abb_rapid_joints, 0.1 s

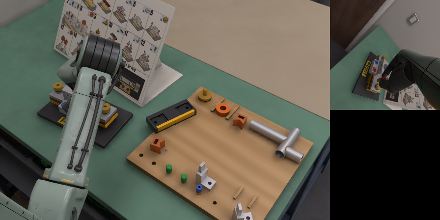R joints -6 8 112 27 -87 -60, 572 149 156, 25 -7 -96, 38 93 3, 0, tips 20 43 148, 21 70 151, 8 53 76, -13 51 67. Torso joints 807. Base. Camera 15 -265 819, 64 25 -73, 36 -93 -1
MoveAbsJ [-6.2,7.7,111.8,26.8,-87.3,-59.9], vmax, fine, tool0;
g_MoveTo 0.0;
Set_thumb [19.6,42.6,148.4];
Set_index [21.3,69.9,150.6];
Set_middle [8.3,53.3,76.0];
Set_ring [-13.4,51.1,67.2];
Set_torso [807.1];
Set_base [0.0,0.0,0.0];

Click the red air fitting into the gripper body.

MoveAbsJ [-9.3,11.4,106.0,30.2,-87.4,-64.7], vmax, fine, tool0;
Set_thumb [19.7,49.9,146.4];
Set_index [22.4,62.5,148.0];
Set_middle [8.3,53.3,75.8];
Set_ring [-13.4,50.7,67.9];
